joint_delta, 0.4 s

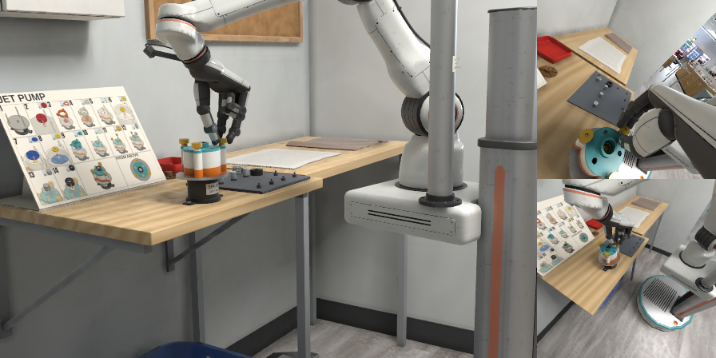R joints -57 26 83 -70 128 98, 420 362 1003, 2 -3 -100, 11 -99 3, 14, tips 15 48 176, 35 78 178, 9 90 179, -14 61 79, -31 59 72. Torso joints 462. Base. Camera -777 1357 1174, 71 -68 -18, -70 -72 -2

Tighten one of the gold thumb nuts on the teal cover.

R500499501506502497514t504495501i500515500m500504499r500497509l501497508 B500500500
